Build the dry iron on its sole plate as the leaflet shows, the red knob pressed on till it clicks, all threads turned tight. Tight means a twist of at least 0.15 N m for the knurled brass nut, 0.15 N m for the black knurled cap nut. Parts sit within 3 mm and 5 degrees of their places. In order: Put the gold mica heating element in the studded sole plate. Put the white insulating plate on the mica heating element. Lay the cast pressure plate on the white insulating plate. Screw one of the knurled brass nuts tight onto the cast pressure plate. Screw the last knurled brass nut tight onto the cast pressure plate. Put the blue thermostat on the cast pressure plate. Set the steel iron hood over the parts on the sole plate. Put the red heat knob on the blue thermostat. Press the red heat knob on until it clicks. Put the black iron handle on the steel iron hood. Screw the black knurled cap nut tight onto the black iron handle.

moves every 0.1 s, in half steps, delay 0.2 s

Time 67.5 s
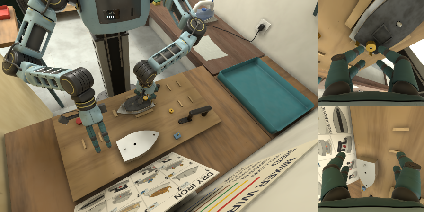C557 R461643304518590461455543578111t519436631i519564631m481564631r481436631e387617360 L503658369501596529400499504028t519522632i519478631m481479631r481521631e551597412

L485498495500348500500
L487498491500348500500
L490500488500348500500
L495500488500348500500e538526550
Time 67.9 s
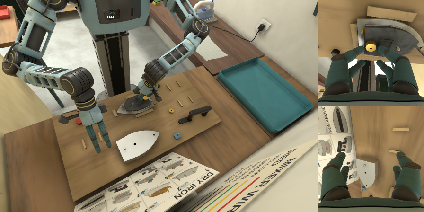C557 R461643304518590461455543578111t519436631i519564631m481564631r481436631e387617360 L500658368481596522425500433028t519522632i519478631m481479631r481521631e555600416

L498498486500348500500e530526547
L502500487500348500500
L504498487500348500500
L506500487499348502500
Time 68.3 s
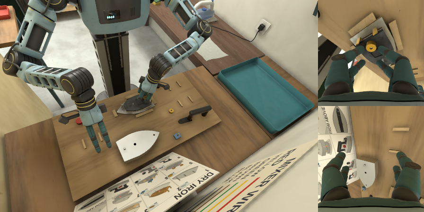C557 R461643304518590461455543578111t519436631i519564631m481564631r481436631e387618360 L499658364472596496515500401028t519522632i519478631m481479631r481521631e563605426

L510500489499348502500
L513498491499348502500
L516498495500352500500t500494499i500506499m500504500r500496500
L514502498500368500500
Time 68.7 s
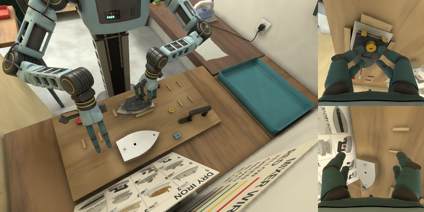C557 R461643304518590461455543578111t519436631i519564631m481564631r481436631e387618360 L500658362483596477580500440028t519522632i519478631m481479631r481521631e564608429

L512508499498396499500t500494500i500506500r500496501
L504506502498462499500t500499500i500501500m500501500r500499500
L496504503500532500500t500497499i500506498m500505498r500495498
L489502504500594500500t500495498i500509497m500508498r500492497
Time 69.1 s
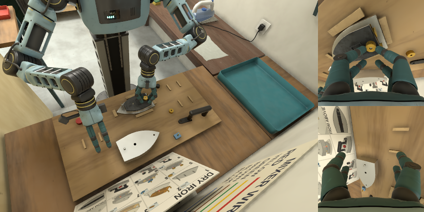C557 R461643304518590461455543578111t519436631i519564631m481564631r481436631e387618360 L503659361503596471600500509018t519517631i519482631m481482631r481518631e558613428

L486502506500630500500t500493497i500511496m500510497r500491496
L487502509499644502500t500492497i500511496m500508497r500492497
L487502513499650502500i500513496m500506498r500493498
L490500515499650502500t500492498
